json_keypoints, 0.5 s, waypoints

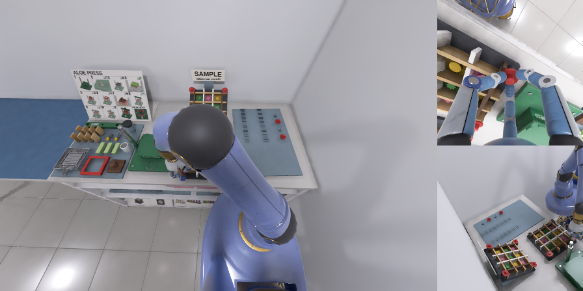R 291 344 66, 1 0 -100, 1 100 0, 18, tips 0 -16 145, 18 10 147, -13 7 145. Base. Head 1 57. Camera 10 153 734, 54 1 -84, 2 -100 0
{"arm": {"points": [289.6, 343.4, 185.8, 290.3, 324.7, 65.8, 290.7, 363.0, 65.9], "thumb": [0.0, -15.8, 145.2], "index": [18.2, 9.6, 146.8], "middle": [-13.4, 7.0, 145.3]}, "base": [0.0, 0.0, 0.000], "head": [0.024, 0.994]}

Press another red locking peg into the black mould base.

{"arm": {"points": [293.0, 336.3, 202.1, 293.7, 315.2, 82.0, 294.1, 358.3, 82.2], "thumb": [0.0, -19.0, 146.1], "index": [19.1, 10.0, 146.9], "middle": [-16.6, 8.7, 146.3]}, "base": [0.1, -0.2, 0.000]}
